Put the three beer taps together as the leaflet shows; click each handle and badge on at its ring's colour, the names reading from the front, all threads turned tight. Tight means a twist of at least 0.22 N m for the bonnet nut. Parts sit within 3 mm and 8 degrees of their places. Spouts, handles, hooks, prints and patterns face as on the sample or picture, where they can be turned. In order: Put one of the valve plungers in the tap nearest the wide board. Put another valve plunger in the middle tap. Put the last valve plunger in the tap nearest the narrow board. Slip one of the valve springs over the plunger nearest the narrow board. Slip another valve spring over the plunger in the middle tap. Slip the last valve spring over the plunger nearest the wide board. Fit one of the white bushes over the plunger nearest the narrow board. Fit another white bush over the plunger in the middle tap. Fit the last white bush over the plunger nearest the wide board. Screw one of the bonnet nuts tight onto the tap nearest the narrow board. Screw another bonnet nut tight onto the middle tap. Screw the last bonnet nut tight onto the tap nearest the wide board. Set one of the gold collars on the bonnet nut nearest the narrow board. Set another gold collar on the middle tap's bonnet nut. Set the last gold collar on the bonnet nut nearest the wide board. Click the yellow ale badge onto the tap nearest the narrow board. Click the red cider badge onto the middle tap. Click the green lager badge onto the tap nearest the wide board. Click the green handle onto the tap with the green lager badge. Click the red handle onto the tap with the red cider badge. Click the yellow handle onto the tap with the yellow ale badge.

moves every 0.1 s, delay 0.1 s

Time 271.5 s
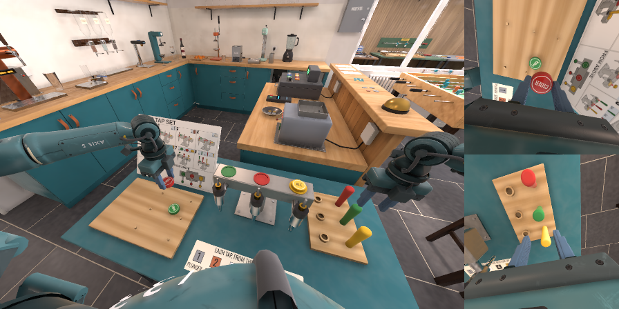C540 R603601315500600500595500470045e629526247 L447602342499600500512500599042e388542300 E511540

L554483500499457500500
L554483500500458500500
L554483500500460500500
L553483500500461500500
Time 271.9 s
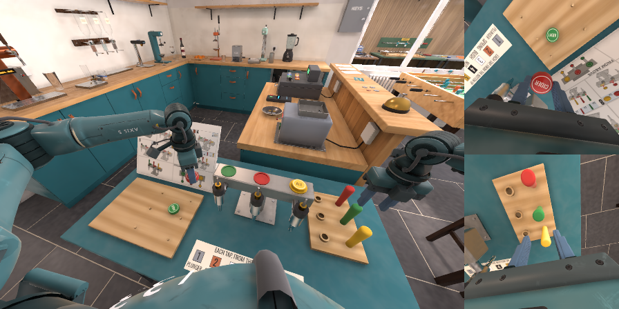C540 R603601315500600500595500470045e629525247 L467595342499600500458500591042e400540310 E511540

L553484500500462500500
L554484500500464500500
L554483500501467500500
L554483499501469500500
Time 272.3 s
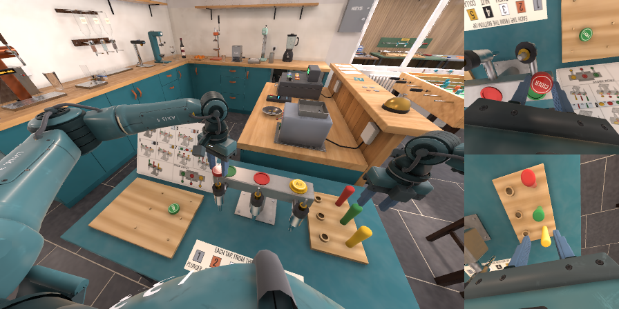C540 R603601315500600500595500470045e629526247 L493587342499600499414500550042e425537322 E511540

L555487499500472500500
L554493500500476500500
L545505500501484500500
L535517500501490499500
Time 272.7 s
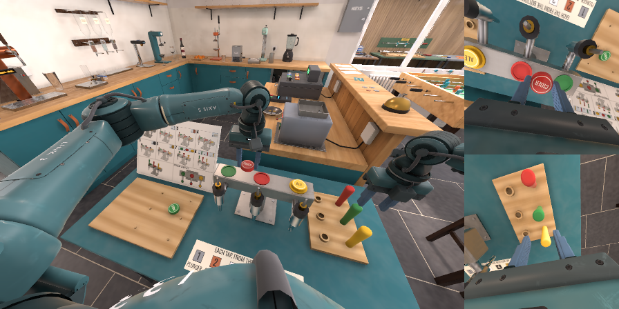C540 R603601315500600500595500470045e629526247 L516582341499600499401499514042e446535324 E511540

L521526500
L510527500
L503518500
hold
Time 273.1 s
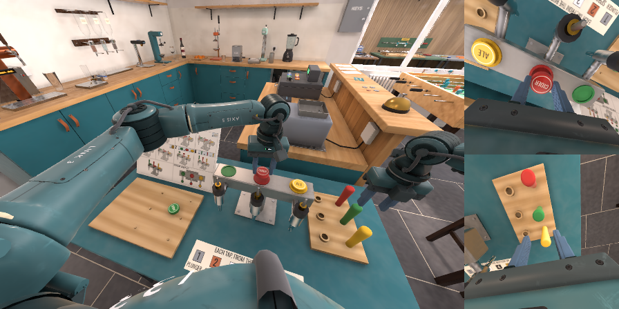C540 R603601315500600500595500470045e629525247 L525593341500600500400500508042e452540324 E511540

hold
hold
L499502501500499500500
L499504501
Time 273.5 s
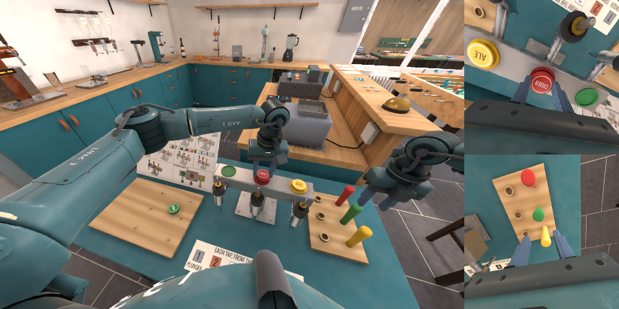C540 R603601315500600500595500470045e629526247 L525593341500600500400500508042e452540324 E511540

L499508500
L499511500
L499512500
L500512500
